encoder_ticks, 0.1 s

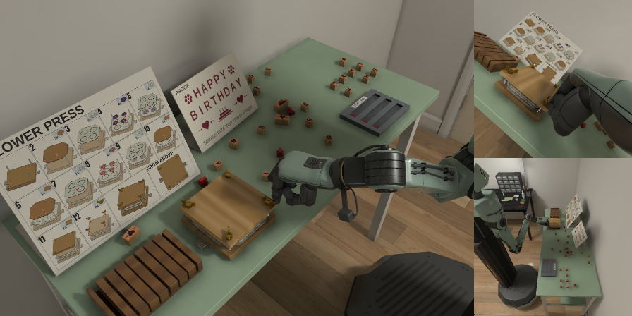R joints -82 5 118 -46 -84 47, 302 479 77, 32 17 -93, 85 37 36, 0, tips 28 53 96, 23 58 149, 8 53 89, -13 48 80. Torso joints 581. Base. Camera -181 922 823, 60 -41 -69, -57 -82 -1
1113,2103,3389,1525,1092,2583,0,28,53,96,23,58,149,8,53,89,-13,48,80,581,0,0,2048

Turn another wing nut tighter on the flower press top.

1106,2109,3384,1522,1086,2586,0,28,53,96,23,57,149,8,53,89,-13,48,80,581,0,0,2048
